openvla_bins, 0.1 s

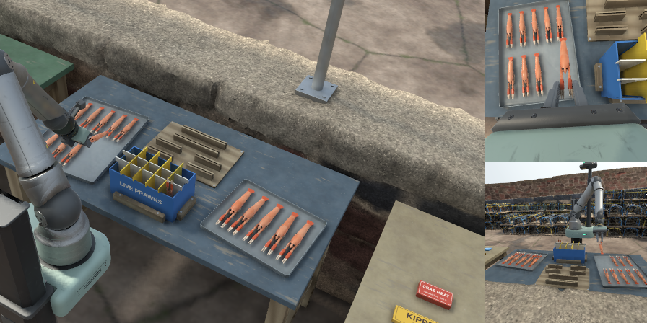R -546 -66 1841, 11 30 95, 91 34 -22, 25. Base. Camera 1401, 11 -74 -67

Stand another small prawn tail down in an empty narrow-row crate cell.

140 124 117 115 123 133 46 128 128 128
